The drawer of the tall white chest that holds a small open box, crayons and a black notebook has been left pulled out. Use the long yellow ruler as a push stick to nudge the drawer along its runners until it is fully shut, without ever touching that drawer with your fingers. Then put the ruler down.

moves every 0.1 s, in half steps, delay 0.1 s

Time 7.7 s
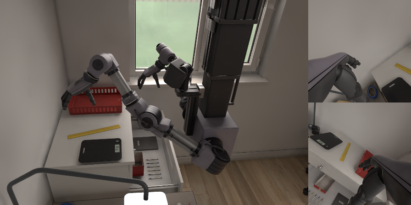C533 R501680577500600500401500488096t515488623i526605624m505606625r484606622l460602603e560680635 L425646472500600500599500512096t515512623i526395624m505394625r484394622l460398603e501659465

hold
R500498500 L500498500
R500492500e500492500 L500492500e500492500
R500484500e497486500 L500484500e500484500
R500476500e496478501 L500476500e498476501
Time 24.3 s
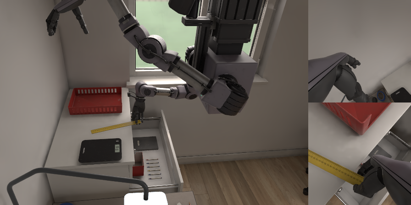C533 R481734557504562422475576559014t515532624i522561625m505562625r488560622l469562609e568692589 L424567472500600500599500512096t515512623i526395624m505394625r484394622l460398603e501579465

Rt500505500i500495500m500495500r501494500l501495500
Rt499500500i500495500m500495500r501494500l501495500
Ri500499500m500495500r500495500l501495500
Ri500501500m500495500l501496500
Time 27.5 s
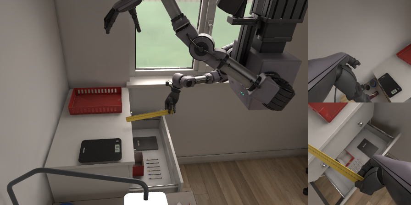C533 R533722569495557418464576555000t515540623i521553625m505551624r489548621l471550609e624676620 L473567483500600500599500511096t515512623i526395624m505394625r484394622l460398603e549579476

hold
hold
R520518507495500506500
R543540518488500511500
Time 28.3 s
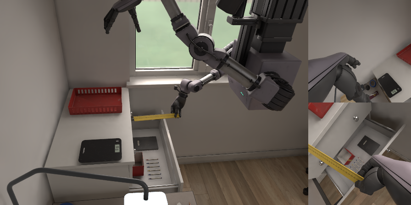C533 R549735575488546412456577547000t515540623i521553625m505551624r489548621l471550609e638660629 L473567483500600500599500511096t515512623i526395624m505394625r484394622l460398603e549579476

R593562526495506504500
R594558523499506498500
R595558522502508496500
R596558524502508496500
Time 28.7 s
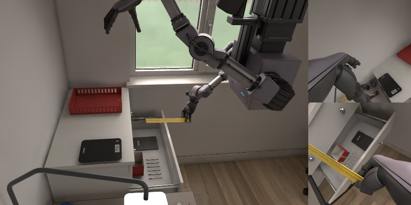C533 R568748580484545412459578547000t515540623i521553625m505551624r489548621l471550609e651656625 L473567483500600500599500511096t515512623i526395624m505394625r484394622l460398603e549579476

R595558522501508494500
R594556523501508494500
R594556523502508496500
R596558524502508496500
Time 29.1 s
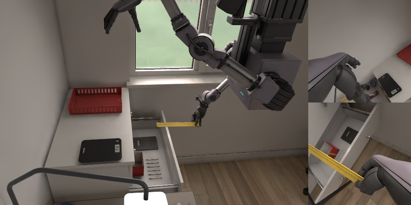C533 R588760585480546413464579550000t515540623i521553625m505551624r489548621l471550609e660655619 L473567483500600500599500511096t515512623i526395624m505394625r484394622l460398603e549579476

R595558525502506496500
R592558524501506494500
R594558523501506494500i498476487m500492496r500497499
R591560523501506494500
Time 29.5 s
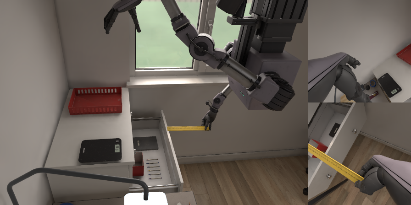C533 R608772590477547415469579553000t515540623i521553625m505551624r489548621l471550609e664656615 L473567483500600500599500511096t515512623i526395624m505394625r484394622l460398603e549579476

R585570522502506493500
R571578520503506490500
R543588511502502486500r500495498
R511592505501500482500
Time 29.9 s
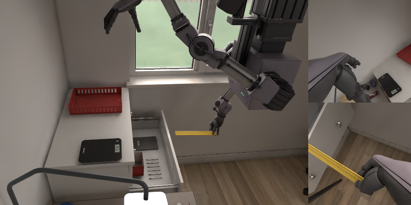C533 R622788594476550417477580555000t515540623i521553625m505551624r489548621l471550609e662666608 L473567483500600500599500511096t515512623i526395624m505394625r484394622l460398603e549579476

R473566497502498486500
R452534495
R450510497502500496500
R455502496
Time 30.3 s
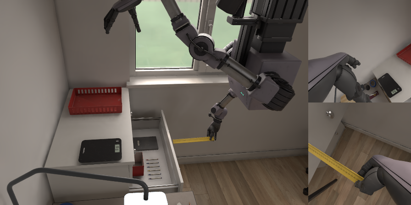C533 R615797593480552417482582555000t515540623i521553625m505551624r489548621l471550609e656676602 L473567483500600500599500511096t515512623i526395624m505394625r484394622l460398603e549579476

R461500494
R459500495
R438500493
R414498491
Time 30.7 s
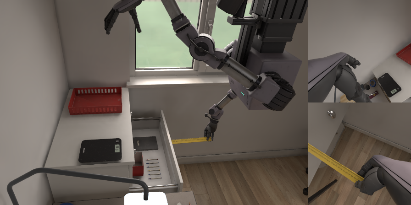C533 R610797592481552417484582555000t514540623i521553625m505551624r489548621l471550609e654678601 L473567483500600500599500511096t515512623i526395624m505394625r484394622l460398603e549579476

R402498487
R403498489
R410498489
R411498490
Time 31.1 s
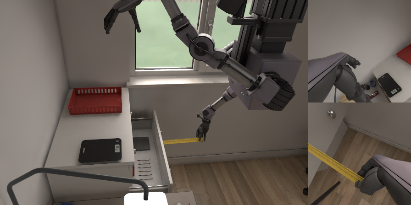C533 R593797590480552417483582555000t514540623i521553625m505551624r489548621l471550609e648683599 L473567483500600500599500511096t515512623i526395624m505394625r484394622l460398603e549579476

R410498489
R407498488
R407498488
R410496489
